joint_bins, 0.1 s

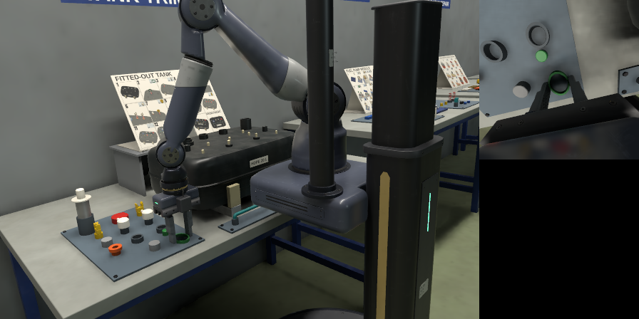R joints -59 55 102 1 23 58, 257 331 15, 0 0 -100, 0 -100 0, 39. Torso joints 495. Base. Camera -521 791 447, 73 -64 -26, -67 -74 -7

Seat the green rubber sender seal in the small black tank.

128 128 128 128 128 128 0 128 128 128 128
